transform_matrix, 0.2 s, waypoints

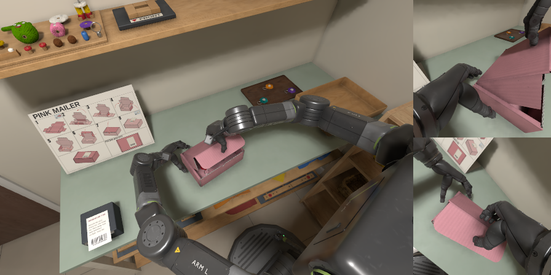R 484 1 1000, -12 1 -99, 99 -4 -12, 50, tips 15 14 124, 21 79 126, 5 79 125, -13 80 122, -27 81 109. L 584 100 885, -35 -48 -81, -74 67 -8, 96, tips 15 12 123, 21 -104 125, 4 -107 125, -13 -107 121, -28 -104 102. Base. Camera 156 289 1640, 48 -35 -80, -64 -77 -4
right matrix: 0.043 0.992 -0.119 0.484 0.999 -0.042 0.008 0.001 0.003 -0.119 -0.993 1.000; gripper: 0.050; thumb: 0.015 0.014 0.124; index: 0.021 0.079 0.126; middle: 0.005 0.079 0.125; ring: -0.013 0.080 0.122; little: -0.027 0.081 0.109
left matrix: -0.581 -0.736 -0.347 0.584 -0.563 0.672 -0.481 0.100 0.587 -0.084 -0.805 0.885; gripper: 0.096; thumb: 0.015 0.012 0.123; index: 0.021 -0.104 0.125; middle: 0.004 -0.107 0.125; ring: -0.013 -0.107 0.121; little: -0.028 -0.104 0.102
base: 0.000 0.000 0.000

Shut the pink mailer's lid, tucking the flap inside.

right matrix: 0.061 0.998 0.031 0.478 0.998 -0.061 -0.004 -0.001 -0.003 0.031 -1.000 0.990
left matrix: -0.581 -0.737 -0.345 0.577 -0.564 0.670 -0.482 0.093 0.586 -0.086 -0.805 0.880; gripper: 0.095; index: 0.021 -0.106 0.124
